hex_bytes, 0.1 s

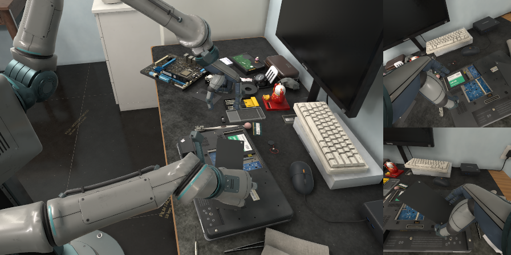R 85 574 433, -5 82 57, 99 10 -5, 65, tips 15 6 122, 23 86 122, 7 86 123, -8 29 64, -17 31 57. L 88 511 654, -9 94 -33, -95 -18 -27, 64, tips 15 -8 122, 24 -87 123, 6 -87 123, -8 -32 78, -18 -32 70. Camera 691, -1 67 74, 100 1 0

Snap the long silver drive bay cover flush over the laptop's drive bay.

7FA82683E7CE6F475F75780080080080080080080080080080080080080080080076B7EB8088907088234EC800800800800800800800800800800800800800800800
